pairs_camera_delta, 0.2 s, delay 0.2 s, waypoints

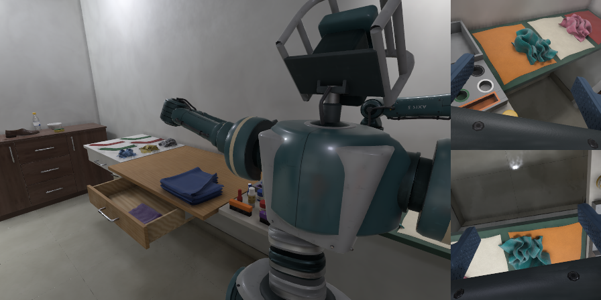R 464 70 793, 1 96 29, -79 -17 59, 110. L 289 14 965, 92 31 25, 16 28 -95, 110. Base. Camera 1403, -1 -96 -29

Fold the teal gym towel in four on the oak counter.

R: position x=+0 y=+0 z=+1 | L: position x=-1 y=+0 z=+1 rotation rx=+0.3 ry=+0.0 rz=+0.0 | base forward=+65 left=-63 turn_left=-0.1
